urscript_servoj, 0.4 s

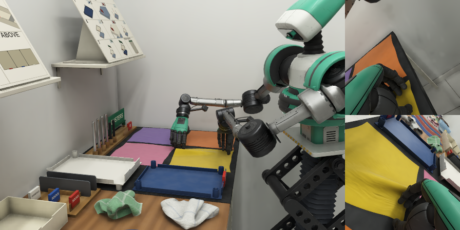R joints 18 47 -8 87 84 -83 -73, 454 -331 16, 1 1 -100, 26 96 1, 30, tips 15 26 124, 21 71 126, 4 71 125, -12 64 121, -28 65 109. L joints 57 -8 -87 83 64 -57 -20, 252 -272 15, -1 -1 -100, 26 96 -1, 27, tips 14 -26 125, 21 -70 126, 4 -65 126, -12 -62 122, -27 -66 109. Torso joints 269. Base. Camera 582 1177 556, -5 -97 -25, -100 5 0
servoj([0.3218, 0.8282, -0.1354, 1.5178, 1.4642, -1.4455, -1.2666]) # right
rq_move(175) # right
set_thumb([0.015, 0.026, 0.124]) # right
set_index([0.021, 0.071, 0.126]) # right
set_middle([0.004, 0.071, 0.125]) # right
set_ring([-0.012, 0.064, 0.121]) # right
set_little([-0.028, 0.065, 0.109]) # right
servoj([1.0014, -0.1320, -1.5171, 1.4416, 1.1174, -0.9921, -0.3573]) # left
rq_move(183) # left
set_thumb([0.014, -0.026, 0.125]) # left
set_index([0.021, -0.070, 0.126]) # left
set_middle([0.004, -0.065, 0.126]) # left
set_ring([-0.012, -0.062, 0.122]) # left
set_little([-0.027, -0.066, 0.109]) # left
set_torso([0.269])
set_base([0.000, 0.000, 0.0000])

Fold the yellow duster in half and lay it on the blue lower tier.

servoj([0.3248, 0.8266, -0.1426, 1.5089, 1.4546, -1.4451, -1.2692]) # right
rq_move(222) # right
set_thumb([0.015, 0.032, 0.125]) # right
set_index([0.021, 0.070, 0.125]) # right
set_ring([-0.012, 0.056, 0.121]) # right
set_little([-0.028, 0.057, 0.109]) # right
servoj([1.0011, -0.1341, -1.5211, 1.4315, 1.1193, -0.9952, -0.3628]) # left
rq_move(207) # left
set_thumb([0.015, -0.034, 0.125]) # left
set_index([0.021, -0.069, 0.126]) # left
set_middle([0.004, -0.063, 0.125]) # left
set_ring([-0.012, -0.052, 0.121]) # left
set_little([-0.027, -0.058, 0.109]) # left
set_base([0.000, 0.000, -0.0002])
